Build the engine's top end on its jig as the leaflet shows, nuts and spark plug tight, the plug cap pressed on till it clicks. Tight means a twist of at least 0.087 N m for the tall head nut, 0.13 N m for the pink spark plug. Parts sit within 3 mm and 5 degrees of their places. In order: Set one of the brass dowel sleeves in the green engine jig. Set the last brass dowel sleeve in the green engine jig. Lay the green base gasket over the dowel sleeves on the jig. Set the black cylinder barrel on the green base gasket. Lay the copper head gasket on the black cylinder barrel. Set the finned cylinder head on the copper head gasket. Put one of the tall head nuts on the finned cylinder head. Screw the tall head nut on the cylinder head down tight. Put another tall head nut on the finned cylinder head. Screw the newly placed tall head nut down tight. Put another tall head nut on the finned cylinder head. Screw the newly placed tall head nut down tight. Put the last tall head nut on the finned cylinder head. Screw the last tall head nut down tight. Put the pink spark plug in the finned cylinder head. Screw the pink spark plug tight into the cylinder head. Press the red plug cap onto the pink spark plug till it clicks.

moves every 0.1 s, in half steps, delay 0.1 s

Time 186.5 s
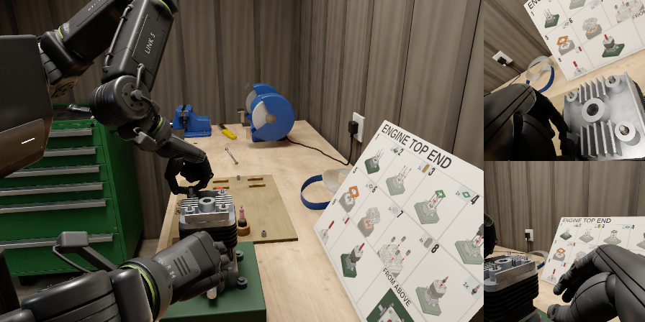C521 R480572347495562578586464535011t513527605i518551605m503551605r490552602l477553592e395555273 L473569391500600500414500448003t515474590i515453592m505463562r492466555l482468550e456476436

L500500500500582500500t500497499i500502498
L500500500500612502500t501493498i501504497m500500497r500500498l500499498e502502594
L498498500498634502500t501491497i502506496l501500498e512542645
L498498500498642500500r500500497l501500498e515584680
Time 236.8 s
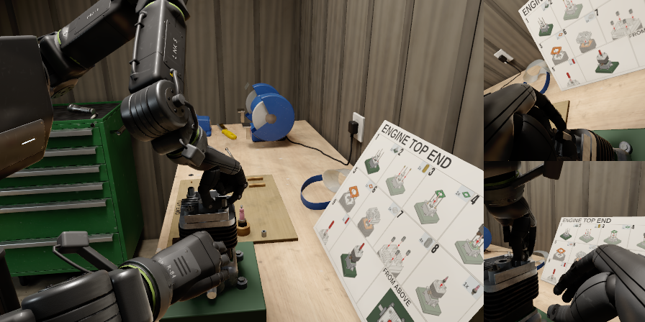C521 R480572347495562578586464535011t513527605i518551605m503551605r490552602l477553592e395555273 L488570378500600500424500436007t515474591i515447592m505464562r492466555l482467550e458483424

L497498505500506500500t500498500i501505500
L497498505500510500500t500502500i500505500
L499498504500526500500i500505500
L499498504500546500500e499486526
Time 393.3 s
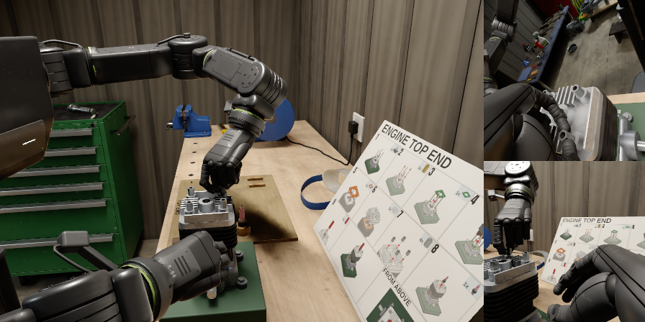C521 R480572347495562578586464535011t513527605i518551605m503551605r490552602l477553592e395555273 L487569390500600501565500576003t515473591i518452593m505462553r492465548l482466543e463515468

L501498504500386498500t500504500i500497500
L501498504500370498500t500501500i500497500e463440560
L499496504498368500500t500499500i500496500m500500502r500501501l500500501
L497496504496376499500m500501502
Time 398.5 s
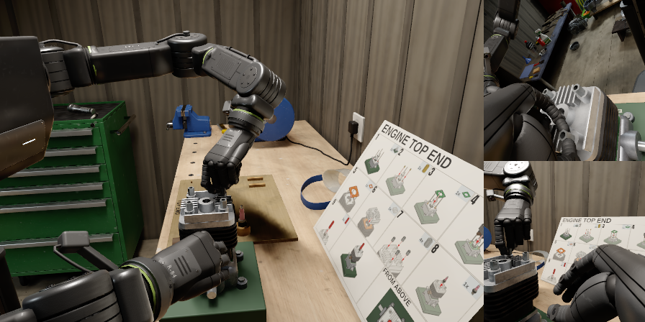C521 R480572347495562578586464535011t513527605i518551605m503551605r490552602l477553592e395555273 L487569390500600501561499579004t515473590i517452592m506462552r492465548l482465543e463513468

L501498504500386500500t500502500i500497500
L501498504500372498500t500503500i499497500e465434554
L499498504498370498500t500501500i499497500
L499498504498378498500i500499500
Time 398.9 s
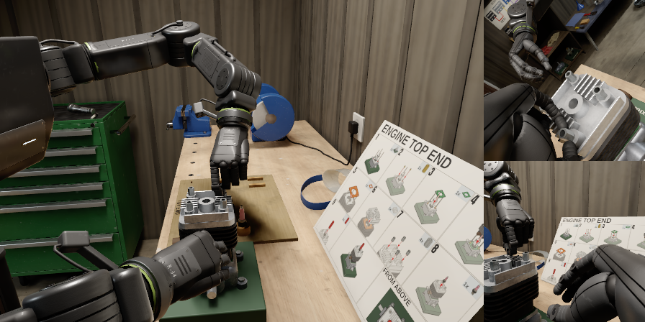C521 R480572348495563578586464535011t513527605i518551605m503551605r490552602l477553592e395555273 L488569391500600503498497600008t515476590i516449592m506462552r492465548l482465543e458504477

L495496503496388499500t500499500i500498499m500501504r500500502l500501501e481424494
L494496501498396500500i499498499m500502506r500501503l501502503e494478499
L495498503498388500500t500499500m500502506l500501504e508526502
L499498504498374498500i499500500m500500505r500500505l500501503
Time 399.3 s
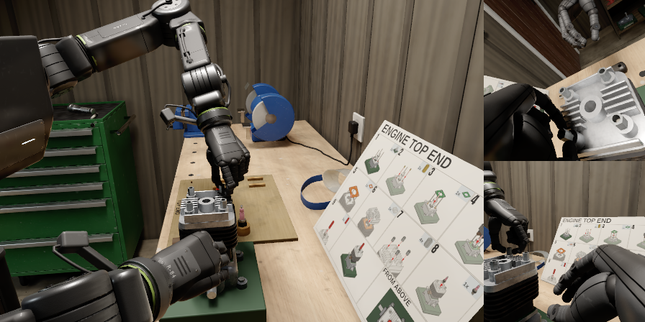C521 R480572347495562578586464535011t513527605i518551605m503551605r490552602l477553592e395555273 L487569391498600502440497580007t515475590i515446592m506464558r492466550l482467546e456496477

L501496504499360496500m500499504r500500504
L500496502499354494500r500500503l500500501e535484405
L496496499501354496500r500500502l500500501e529444367
L496498499503354496500l500500501e511406333
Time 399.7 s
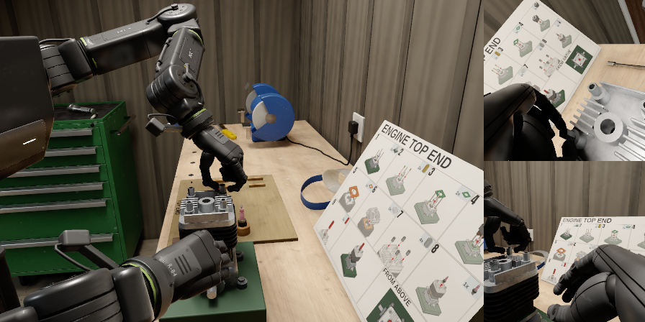C521 R480572348495563578586464535011t513527605i518551605m503551605r490552602l477553592e395555273 L487569392498600499401498512007t515474590i515447592m506463562r492466555l482467548e461496465

L495498503505354497500l500500501e490396318
L495496505505356497500l501500502e471406317
L495494505505390497500e471438362
L495494503503436496500
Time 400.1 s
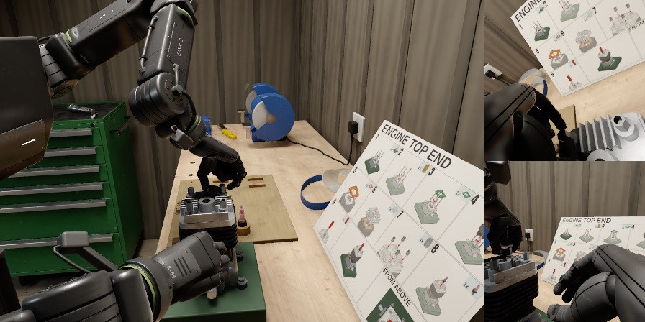C521 R480572347495562578586464535011t513527605i518551605m503551605r490552602l477553592e395555273 L487569392500600499422499438007t515474590i515447592m506463562r492466555l482467550e458481438

hold
hold
hold
hold
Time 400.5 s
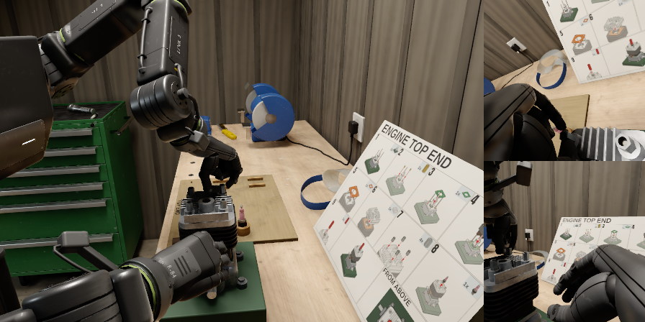C521 R480572348495563578586464535011t513527605i518551605m503551605r490552602l477553592e395555273 L486569392500600500429500429007t515474590i515447592m506463562r492466555l482467550e457479434

L498498500500502500500t500501500i501505500
L500498500500504500500
L500498502500506500500i501505500
L500500502500510500500i500505500
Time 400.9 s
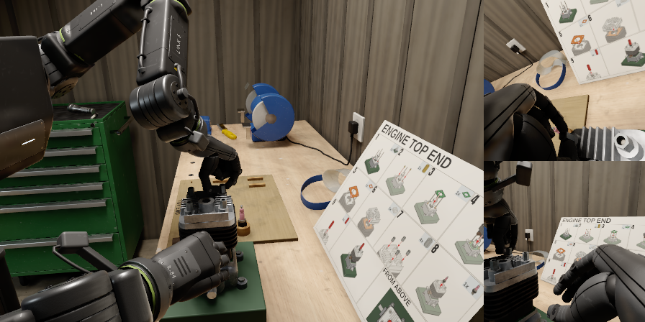C521 R480572347495562578586464535011t513527605i518551605m503551605r490552602l477553592e395555273 L487569392500600500428501431005t515475590i516452592m506463562r492466555l482467550e457479434

L500500502500524500500i500505500
L500500502500546502500i500501500
L500500502500582502500t500497499i501502498r500500499l500500499e494486552
L500500502500614502500t500494498i501505496m500500497r500500498l500500498e503506598
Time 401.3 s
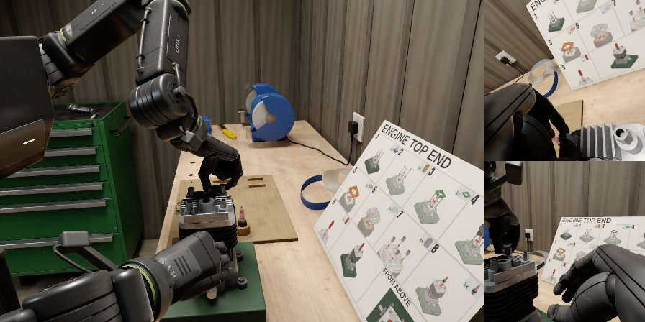C521 R480572347495562578586464535011t513527605i518551605m503551605r490552602l477553592e395555273 L487569392500600501414500449004t515475590i516454592m506463562r492466555l482467550e457478438

L498498500498634500500t500492497i501507495r500500497e513548647
L498498500498642500500l501500498e516586677
L500498502498644500500t501492497i502509496m500500497r500500498l501500498e503596670
L500498502498644500500r500500498e488584642
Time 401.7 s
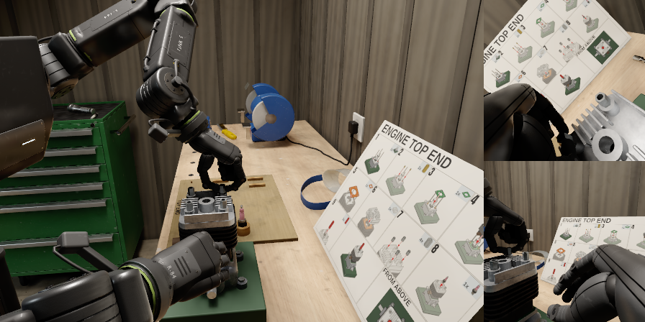C521 R480572348495563578586464535011t513527605i518551605m503551605r490552602l477553592e395555273 L487569391499600501403498525002t515473590i516454592m506463558r492466552l483467547e458488463

L498498502498634500500m500500497r500500498l500500498e482558602
L498500502498622500500m500500497r500500498l500500498
L500500502496612499500e491524535
L500498500496606499500m500500498r500500498l500500498e502556529
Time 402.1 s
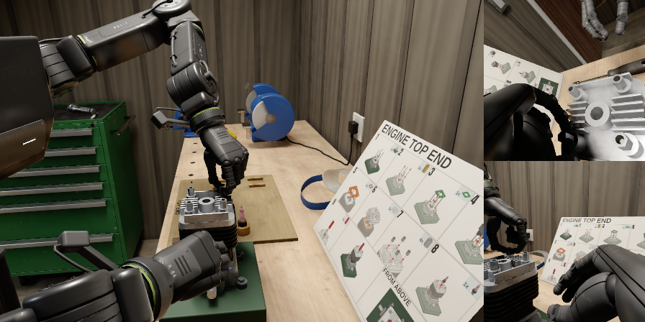C521 R480572347495562578586464535011t513527605i518551605m503551605r490552602l477553592e395555273 L487569391499600503445497583001t514472590i519454592m506463555r492466550l483467545e456494476

L502498500496602499500e511588527
L500498502498610502500
L500500500498624502500i499509494m500499499r500499499l500499499
L498500500497636504500
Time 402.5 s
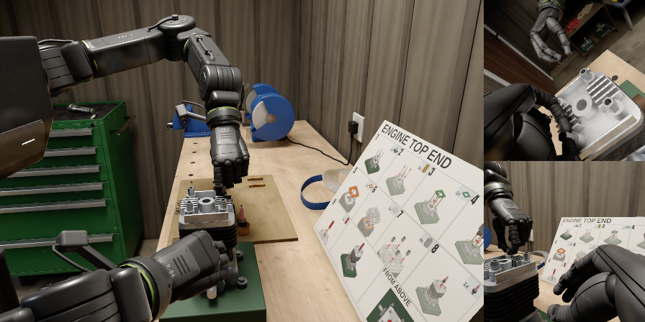C521 R480572347495563578586464535011t513527605i518551605m503551605r490552602l477553592e395555273 L487569391501600503504497600001t516472590i518453593m506463553r492466548l482467543e458508478

L496500499495644503500e540548420
L496498501495622505500
L498498500497578504500i500509494r499499499l500499500
hold
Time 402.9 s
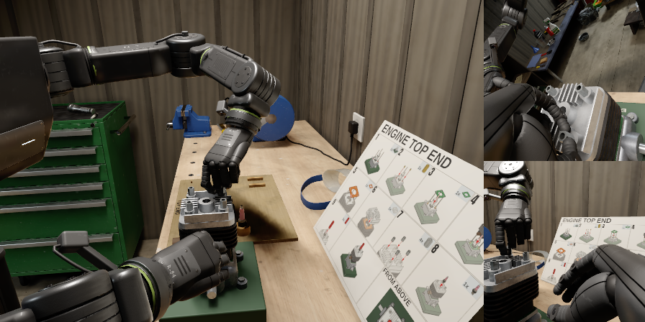C521 R480572347495563578586464535011t513527605i518551605m503551605r490552602l477553592e395555273 L487569390500600500568500574002t516472590i518453593m506462553r492465548l482466543e464515467

hold
hold
hold
L498498502500498500500t501495498i498509494r500499500
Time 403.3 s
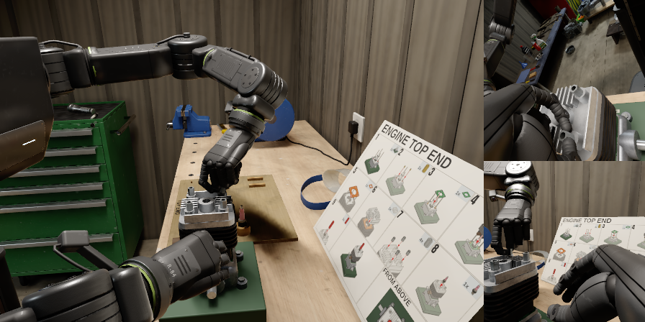C521 R480572348495563578586464535011t513527605i518551605m503551605r490552602l477553592e395555273 L487569390500600500571500571002t516472590i519454593m506462553r491465547l482465543e464515465

L500498502500492500500t500498499i499503498
L500498502500474500500t500501500i501500500r500501500
L502498500500448500500t500501500i501499500r500501500
L502498502500414500500t500502500i501498500e477476555
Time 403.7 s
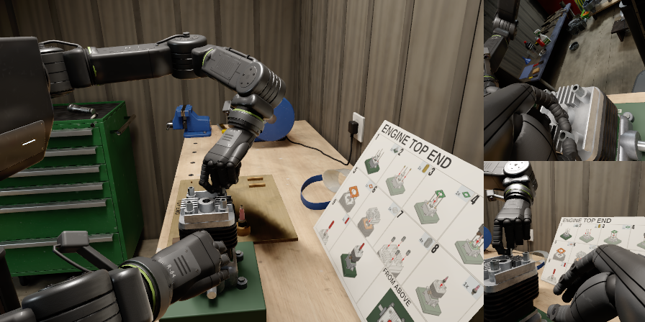C521 R480572347495562578586464535011t513527605i518551605m503551605r490552602l477553592e395555273 L487569390500600501562499579003t516473590i519453593m506462553r491465547l482465543e463515468

L501498504500386500500t500503500i501497500
L501498506500370500500t499503500i500494500m500501503r500500502l500500501
L497498504498368500500t500501500e466416538
L497498504498376500500t500499500i498497499m500501505l500501503e473408511
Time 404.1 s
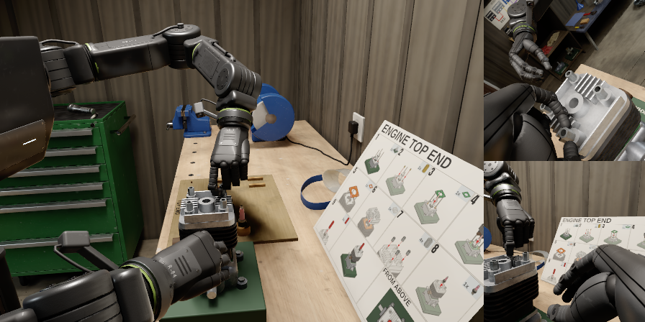C521 R480572348495563578586464535011t513527605i518551605m503551605r490552602l477553592e395555273 L488569391500600503498497600009t515476590i519447593m506463555r492465549l482465544e458506478

L494498501496386499500t499498500i497499499m500500505r500500502e484438501
L496498501498390500500i497500499m500500505r500502503l501501504e496482499
L498498502498380498500r500502503
L501496504499368496500i498501500m500500502r500501503l501501502
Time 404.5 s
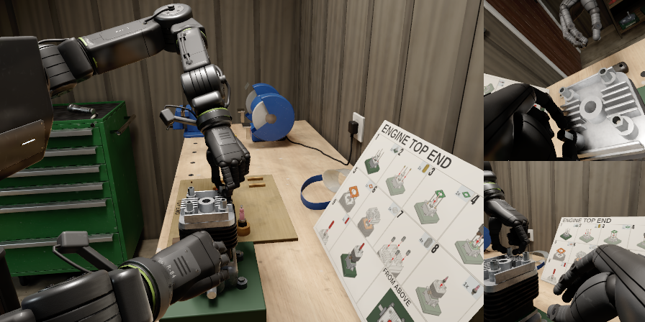C521 R480572347495562578586464535011t513527605i518551605m503551605r490552602l477553592e395555273 L487570391498600502437497578007t514474590i516446592m506463561r492467552l482467548e456499478

L501496504499358496500l500501502e532498433
L498494502499354496500e533468395
L496496501501354496500r500500501l500500501e526434360
L494498501503354496500r500500501e509408333
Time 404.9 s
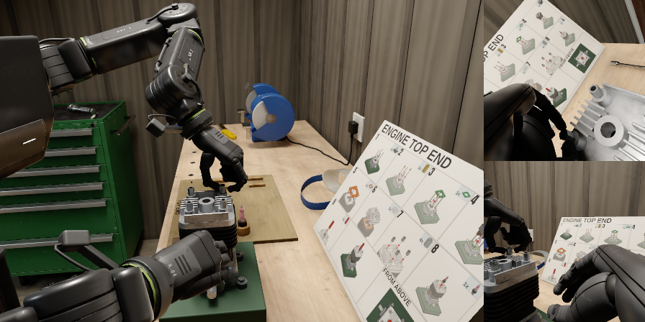C521 R480572348495563578586464535011t513527605i518551605m503551605r490552602l477553592e395555273 L487569392498600499400498508006t514474590i515447592m506463562r492467554l482467550e461496464

L495498503505354497500e488400318
L495496503505360497500r500499501e472412323
L495494503505398497500e473442372
hold
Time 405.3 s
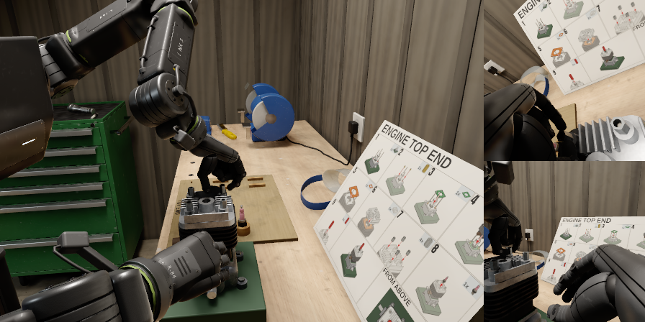C521 R480572347495562578586464535011t513527605i518551605m503551605r490552602l477553592e395555273 L487569392500600499423499436007t514474591i515447592m506463562r492466555l482467550e459481438

hold
hold
hold
hold
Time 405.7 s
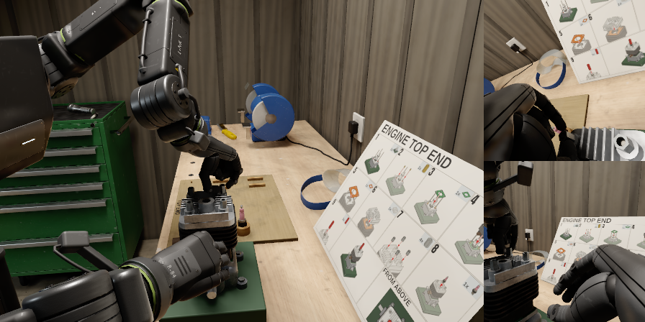C521 R480572348495563578586464535011t513527605i518551605m503551605r490552602l477553592e395555273 L487569392500600500429500430007t514474590i515447592m506463562r492466555l482467550e458480434

L498498502500496500500
L497498504500492500500
L497500505500472500500e491494472
L497500505500456500500e485488452
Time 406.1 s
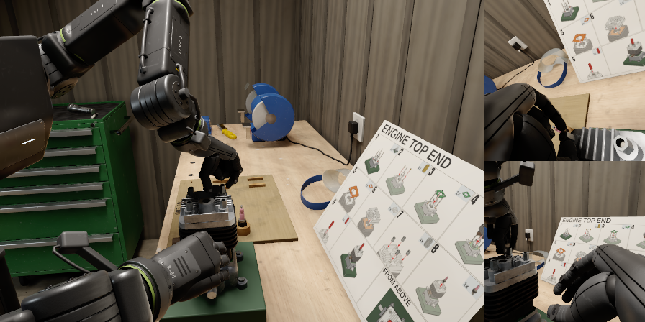C521 R480572347495562578586464535011t513527605i518551605m503551605r490552602l477553592e395555273 L486569392500600500433500426007t514474590i515447592m506463562r492466555l482467550e458480433

L498498502500460500500
L498498500500476500500
L498498502
hold
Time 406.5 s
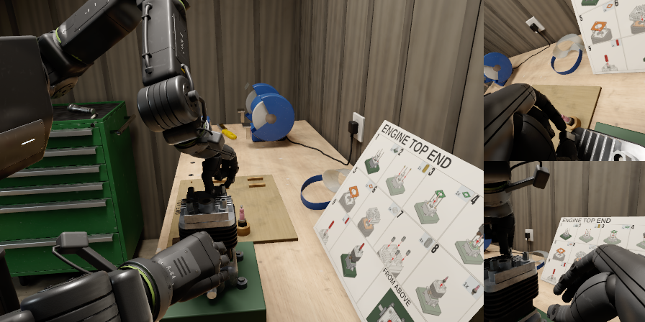C521 R480572347495562578586464535011t513527605i518551605m503551605r490552602l477553592e395555273 L486569392500600500447500415007t514474590i515447592m506463562r492466555l482467550e456478428

hold
hold
L498500502500502500500t500496500i500505500
L500500502500504500500
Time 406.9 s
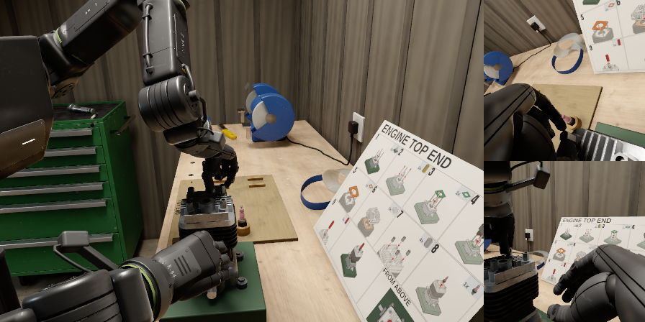C521 R480572347495562578586464535011t513527605i518551605m503551605r490552602l477553592e395555273 L486569392500600500447500415005t514474591i515448592m506463562r492466555l482467550e456478428

L499500504500506500500t500498500i500505500
L499498504500514500500t501502500i501505500
L501498504500550500500i501505500e492484521
L501500504500592500500t500498499i500502499e499486557
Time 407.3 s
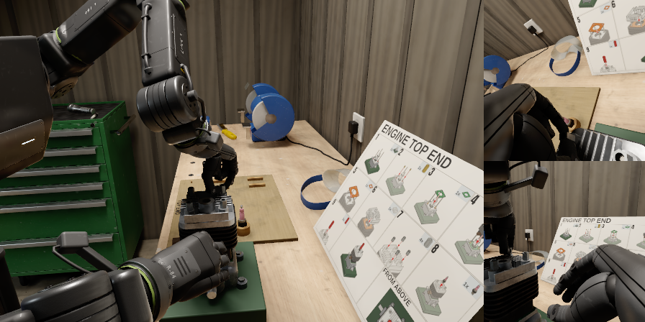C521 R480572347495562578586464535011t513527605i518551605m503551605r490552602l477553592e395555273 L487569392500600501439500421003t515474591i516454593m506463562r492466555l482467550e455478429

L502500502500626500500t500494497i500503497m500500499r500500499l500500499e512506604
L498500500498640502500t500490496i501505496m500500497r500500497l501500498e523530641
L500500500498644502500i501506496e525564670
L500498500498646502500t501491497i502508496m500500497r500500498l501500498e516594683
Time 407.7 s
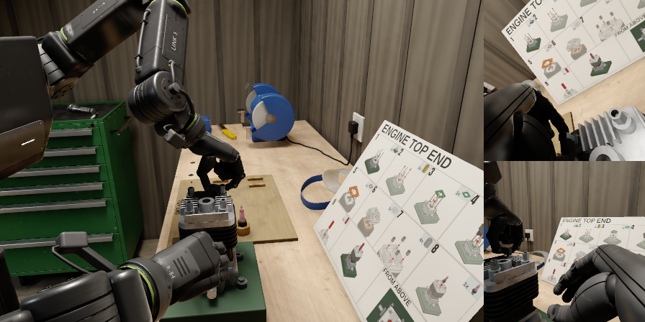C521 R480572347495562578586464535011t513527605i518551605m503551605r490552602l477553592e395555273 L487569392499600501401499483001t514472590i516454592m506463559r492466553l483467548e458480449

L500498500498646500500m500500497r500500498l500500498e501594669
L500498500496644499500r500500498l500500498e486582640
L498498500496632499500m500500497r500500498l500500498
L498498500496620499500
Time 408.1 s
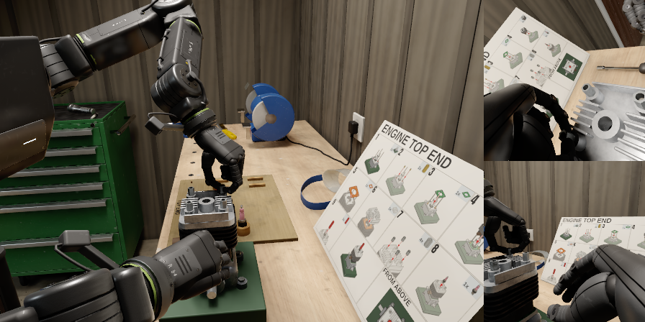C521 R480572348495563578586464535011t513527605i518551605m503551605r490552602l477553592e395555273 L487569391498600502421498561000t514471590i519454592m506463556r492466551l482467546e457493473

L498498500496608499500m500500498r500500498l500499498e490512529
L500498498496602499500e503550527
L500498500496600499500i499509494m500499498r500499498e513590525
L500498500498604500500
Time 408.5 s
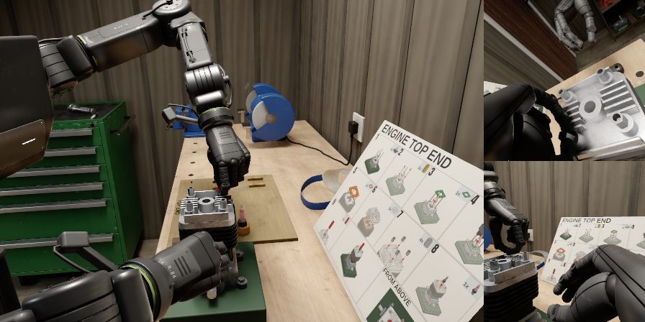C521 R480572347495563578586464535011t513527605i518551605m503551605r490552602l477553592e395555273 L487569391500600502469498595000t514471591i520454592m506463554r492466549l482466544e456499478

L496498499498620502500
L494498499498634502500t503493496r500499499l500499499
L492498498495642503500t504493496i495509494e542556423
L492498500495628503500e537532418
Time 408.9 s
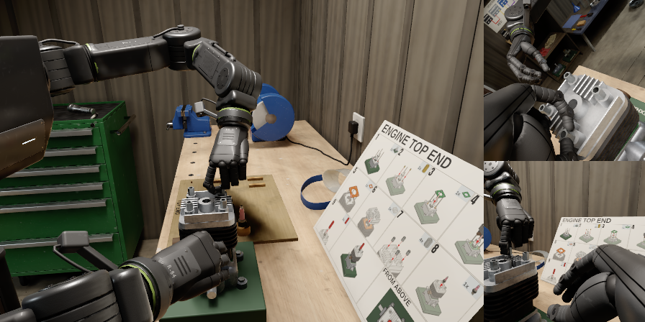C521 R480572347495563578586464535011t513527605i518551605m503551605r490552602l477553592e395555273 L487569391501600502540498592000t514471590i521454592m506462553r492465548l482465543e461513473

L494498501497586504500e525512436
hold
L498498502500514500500i500509494r499499499
hold
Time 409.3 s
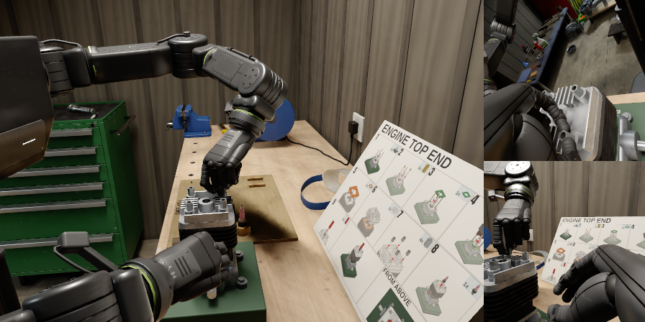C521 R480572347495562578586464535011t513527605i518551605m503551605r490552602l477553592e395555273 L487569390500600500571500571001t516472590i517454592m506462553r492465547l482465543e464514465

hold
L498498502500498500500t502493497i500507496
L500498502500492500500t501497499i500503498
L500498502500472500500t500501500i501500500
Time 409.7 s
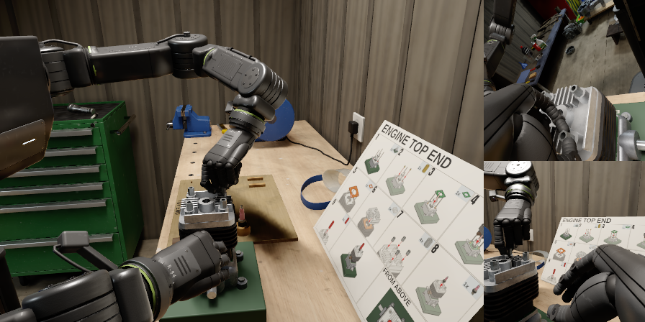C521 R480572347495563578586464535011t513527605i518551605m503551605r490552602l477553592e395555273 L487569390500600500570500571002t516472591i516454592m506462553r491464547l482465543e464514465

L499498504500448500500i501499500
L501498504500414498500t500502500i501498500e474476560
L501498504500386498500t500502500i500498500
L501500504500372498500t500504500i500496500e464436558
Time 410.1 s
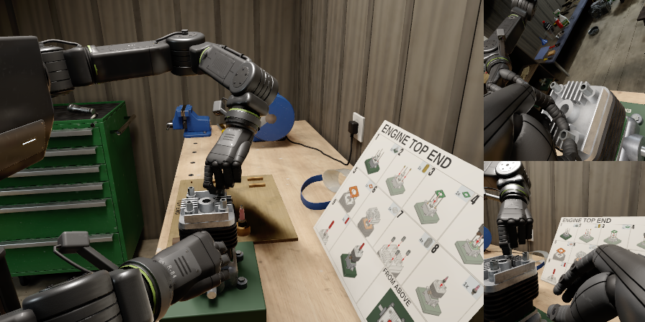C521 R480572347495562578586464535011t513527605i518551605m503551605r490552602l477553592e395555273 L487569391500600502536498593005t516474591i517451593m506462553r491464547l482465543e461511473

L499498504498368500500t500502500
L497498504496376499500t500500499
L495496503496386499500t500499500i499498500m500501503r500500501l500500501e482436500
L493496503498394500500t499499500i498499499m500501506r500502505l500502504e495490503
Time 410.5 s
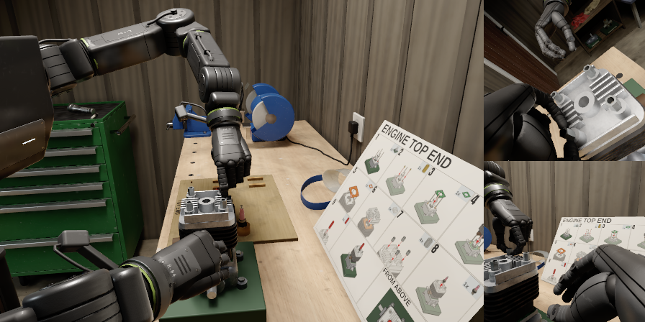C521 R480572348495562578586464535011t513527605i518551605m503551605r490552602l477553592e395555273 L488569391500600502465498594008t516475590i517448592m506463553r491464547l482465543e456497477

L496498501498386500500m500502506r500501504l500501503e511532498
L501498504498370498500t499499500m499500505r500501506
L501496504499358496500m499500504l501501503e533510437
L500496502499354496500r500501504e535470399
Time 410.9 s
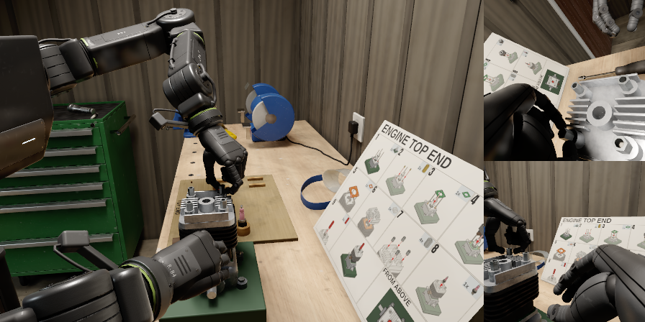C521 R480572348495563578586464535011t513527605i518551605m503551605r490552602l477553592e395555273 L487569392498600501413498549007t515475590i515447592m505464561r491466554l482467547e458501475

L496496499501354496500e526426358
L496498501503354496500l500500501e510398331
L495496503505354497500l500500501e490392316
L495496505507358497500e473408321
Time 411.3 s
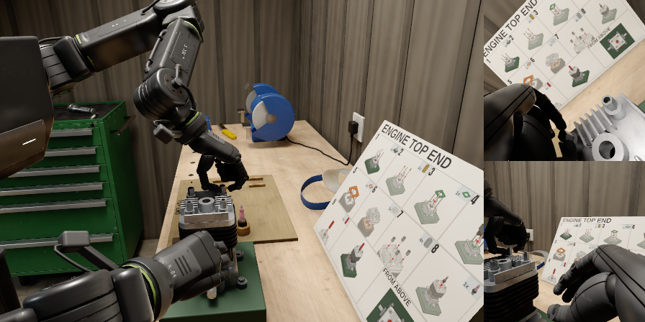C521 R480572347495563578586464535011t513527605i518551605m503551605r490552602l477553592e395555273 L487570392498600499405498469007t515474590i515447592m505464562r491467556l482468549e461488451

L495494503505394497500e472440366
hold
hold
hold
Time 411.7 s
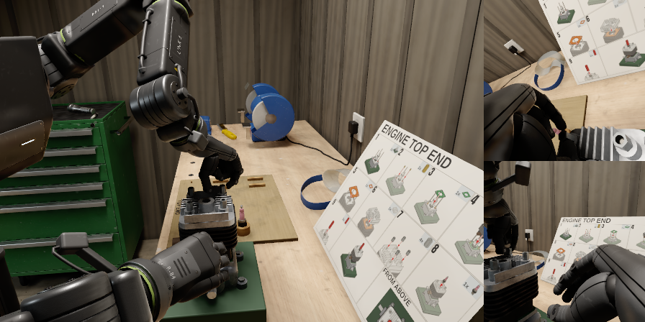C521 R480572347495562578586464535011t513527605i518551605m503551605r490552602l477553592e395555273 L487569392500600500429500430007t514474590i515447592m505464562r491467556l482468550e458480435

hold
hold
L498498502500502500500i500505500
L497500504500504500500
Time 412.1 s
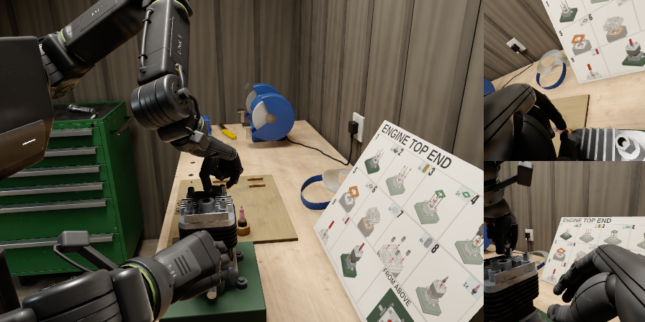C521 R480572347495562578586464535011t513527605i518551605m503551605r490552602l477553592e395555273 L487569392500600500429500430006t514474590i515448592m505464562r491467556l482468550e458480435

L499500504500506500500i500505500
L499500504500510500500i501505500
L499498504500524500500i501505500
L500498502500546500500i501505499
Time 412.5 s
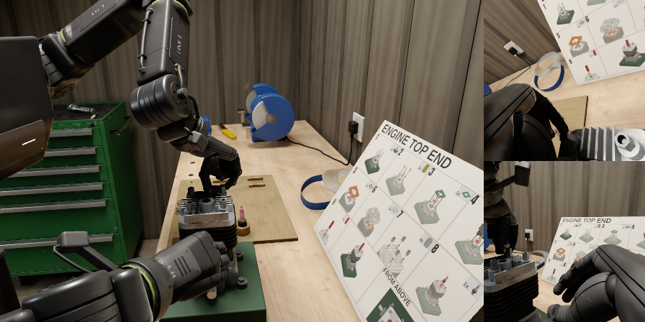C521 R480572347495562578586464535011t513527605i518551605m503551605r490552602l477553592e395555273 L487569392500600501425500434003t514475591i516454592m505464562r491467556l482468550e458480436

L500498502500582500500t500497499i500502498e494486552
L500500500500614502500t501494498i501504497m500500499r500500498l500499499e503508596
L498500500500634502500t501491496i501507495m500500497l501500498e512546643
L498500500498642502500r500500497l501500498e514586674
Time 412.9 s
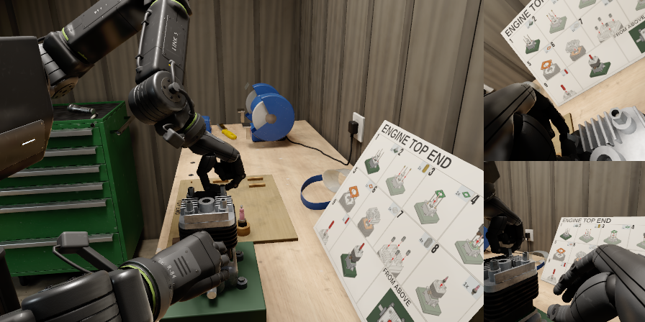C521 R480572347495562578586463535011t513527605i518551605m503551605r490552602l477553592e395555273 L487569392499600501401499484001t515473590i516454592m505464561r491467554l482467549e458480449

L500498502498644500500t501492497i502509496m500500497l501500498e500596671
L500498502498642500500m500500497r500500498l501500498e487578638
L498498502498634500500i500509495r500500498l500500498e480556600
L496498499498622500500m501500497r500500498l500500498
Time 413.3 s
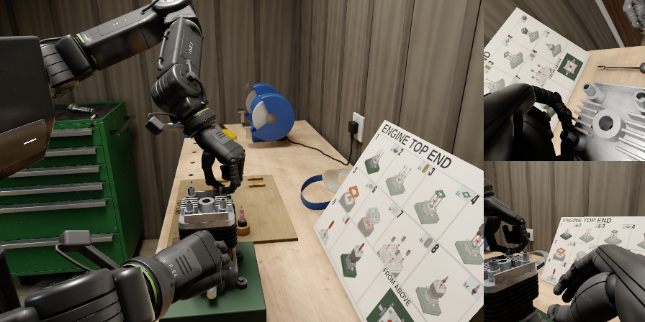C521 R480572348495563578587464535011t513527605i518551605m503551605r490552602l477553592e395555273 L487569392499600502421498561000t513471590i522455592m505464557r492467552l483467546e457493473

L496498499496612499500
L498498500496606499500t503494497i495508494m500500498r500500498l500499498
L500498500496602499500
L500498500496610501500t505494497i496509494m500499498r500499498
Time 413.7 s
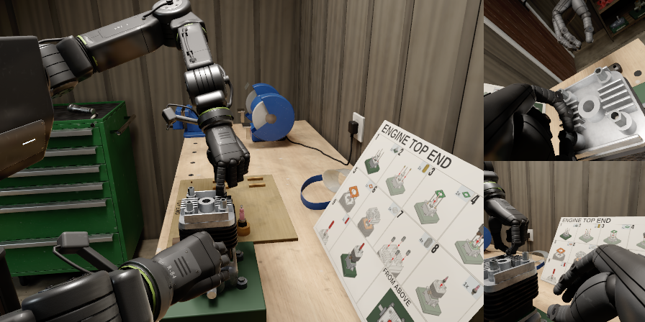C521 R480572347495562578586464535011t513527605i518551605m503551605r490552602l477553592e395555273 L487569391500600503471498596000t513471590i521454592m505464554r492467549l482466544e456498477

L498498500497624504500e530592482
L498498502497636504500
L496498501497644505500i502509495r500499499l500499499e542560423
L494498501495622505500
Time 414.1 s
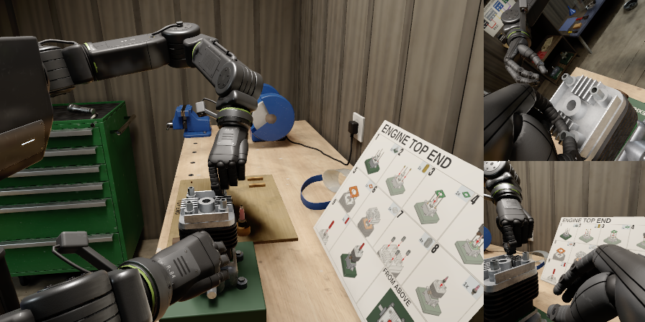C521 R480572347495562578586464535011t513527605i518551605m503551605r490552602l477553592e395555273 L487569390501600502543498590001t517471590i516453593m506463553r492466548l482466543e461511472

L493498503497578504500
L495498503t500494497i500511493m500499500r500499499
L495498503500510502500
hold
